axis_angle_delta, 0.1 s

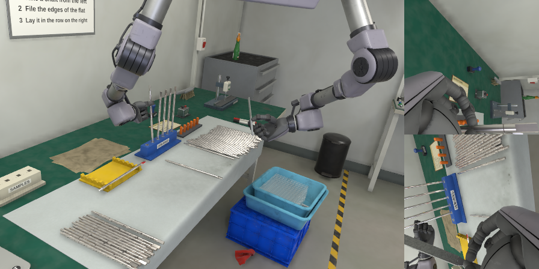R 123 -79 251, 6 97 23, 51 17 -84, 0, tips 16 34 109, 21 52 110, 5 45 62, -12 43 55, -28 40 51. L 386 247 224, 46 -87 18, -77 -30 56, 0, tips 15 -36 108, 21 -52 109, 5 -45 63, -12 -43 56, -28 -41 51. Base. Camera -938 417 646, 89 -27 -38, -24 -96 11

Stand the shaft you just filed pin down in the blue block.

right position: 0.0 0.0 0.0; thumb: 0.4 1.3 -0.7; index: -0.1 -1.1 -0.7; middle: 0.0 0.0 0.0; ring: 0.0 0.0 0.0; little: 0.0 0.0 0.0
left position: -1.0 -1.3 -0.9; rotation: 0.79 -0.62 0.00 3.3; thumb: 0.4 -0.9 -0.4; index: -0.1 1.0 -0.8; middle: 0.0 0.0 0.0; ring: 0.0 0.0 0.0; little: 0.0 0.0 0.0
base: 0.0 0.0 0.0
